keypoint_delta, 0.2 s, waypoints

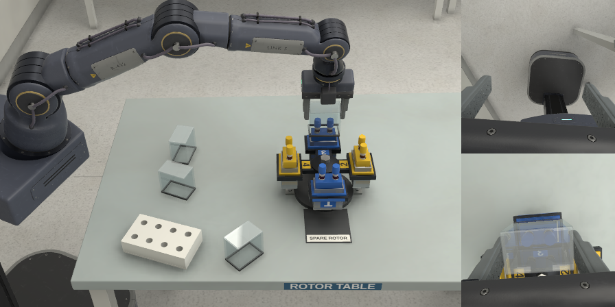R 174 844 1156, 1 98 22, 100 0 -4, 71. L -625 652 1615, 0 100 0, 89 0 -46, 110. Base. Camera 1015, -3 64 77, 100 5 0

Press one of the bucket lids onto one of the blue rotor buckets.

R500501500510500500489500501 L500500500500500500500500500 B500500500
